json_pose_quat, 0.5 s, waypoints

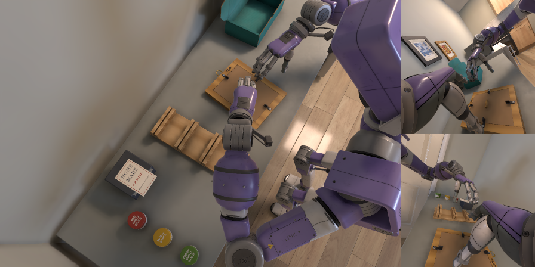R 411 -103 968, -2 46 -89, 48 78 39, 96, tips 15 -12 123, 21 104 125, 4 106 125, -13 107 122. L 433 51 997, 14 -40 -91, -30 86 -42, 96, tips 15 12 123, 21 -106 124, 4 -106 125, -12 -107 122. Base. Camera 336 469 1806, 19 -29 -94, -86 -51 -2
{"right": {"position": [0.411, -0.103, 0.968], "rotation": [0.068, -0.238, -0.942, -0.226], "gripper": 0.096, "thumb": [0.015, -0.012, 0.123], "index": [0.021, 0.104, 0.125], "middle": [0.004, 0.106, 0.125], "ring": [-0.013, 0.107, 0.122]}, "left": {"position": [0.433, 0.051, 0.997], "rotation": [0.035, -0.165, 0.963, -0.211], "gripper": 0.096, "thumb": [0.015, 0.012, 0.123], "index": [0.021, -0.106, 0.124], "middle": [0.004, -0.106, 0.125], "ring": [-0.012, -0.107, 0.122]}, "base": [0.000, 0.000, 0.000]}

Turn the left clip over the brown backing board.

{"done": true}
